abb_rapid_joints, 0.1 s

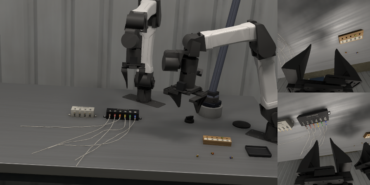R joints 23 -7 105 69 86 -13, 293 -199 147, 19 15 -97, -59 81 1, 37. L joints 45 17 86 74 90 47, 268 41 116, 3 -4 -100, -3 100 -4, 75. Camera 1677 798 699, -78 -54 -32, -59 81 6
T_ROB_R: MoveAbsJ [23.0,-7.1,104.5,69.0,86.2,-12.7], vmax, fine, tool0;
T_ROB_R: g_MoveTo 37.4;
T_ROB_L: MoveAbsJ [45.4,16.7,86.3,74.2,89.7,47.0], vmax, fine, tool0;
T_ROB_L: g_MoveTo 75.0;

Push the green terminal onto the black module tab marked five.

T_ROB_R: MoveAbsJ [23.0,-7.4,104.0,69.1,86.2,-12.7], vmax, fine, tool0;
